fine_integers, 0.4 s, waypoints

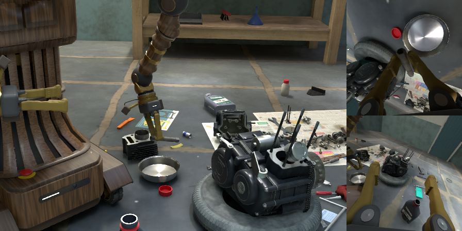R 374 -45 456, 37 93 -7, 93 -37 5, 100. L 215 386 169, 40 -2 -92, -89 23 -40, 17. Camera 1202 -466 791, -67 63 -39, 68 73 2
37430,-4466,45629,-15310,-10902,-14725,10000,21468,38583,16867,-17316,22066,-3898,1734

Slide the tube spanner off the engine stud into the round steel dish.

37434,-4462,45627,-15291,-10912,-14743,10000,18966,38086,11522,-15654,23415,-2691,67
